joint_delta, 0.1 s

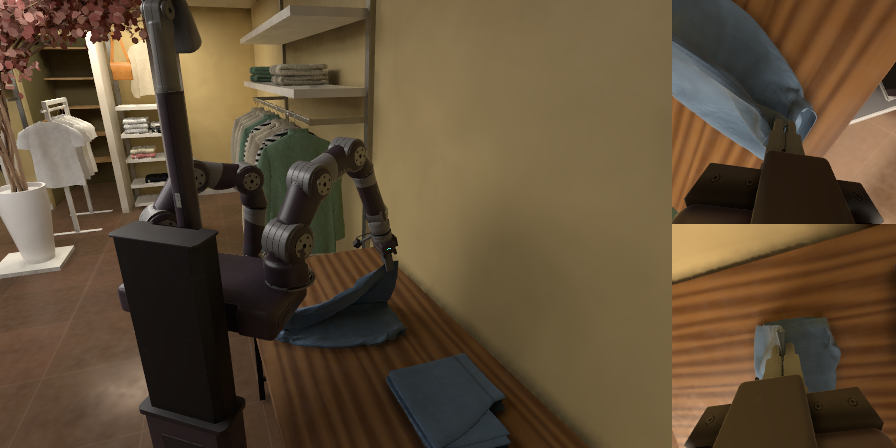R joints 21 33 30 89 -22 13 54, 486 -379 229, 23 -18 -96, -81 -58 -9, 6. L joints -39 36 54 98 -23 -29 -68, 283 -50 100, 14 -35 -93, -76 57 -32, 5. Torso joints 863. Base. Camera -768 -579 877, 89 28 -36, 30 -95 -1

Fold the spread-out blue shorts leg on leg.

R503501498502504499493497 L496499499500503502501495 B501501500
